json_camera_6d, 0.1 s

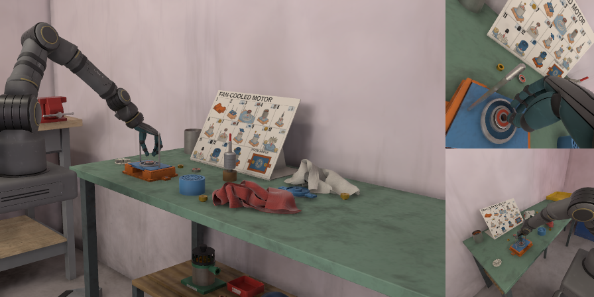R -251 15 1856, -1 98 20, 95 -5 32, 9, tips 13 30 104, 20 51 105, 5 51 105. Base. Camera 463, 1 -98 -20
{"arm": {"position": [-0.251, 0.015, 1.856], "rotation": [-0.321, -0.189, 0.928, 0.947, -0.052, 0.317], "gripper": 0.009, "thumb": [0.013, 0.030, 0.104], "index": [0.020, 0.051, 0.105], "middle": [0.005, 0.051, 0.105]}, "base": [0.000, 0.000, 0.000]}

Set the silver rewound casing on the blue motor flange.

{"arm": {"position": [-0.251, 0.012, 1.855], "rotation": [-0.322, -0.188, 0.928, 0.947, -0.053, 0.317], "gripper": 0.012, "thumb": [0.013, 0.027, 0.105], "index": [0.020, 0.052, 0.106], "middle": [0.005, 0.052, 0.105]}, "base": [0.000, 0.000, 0.000]}
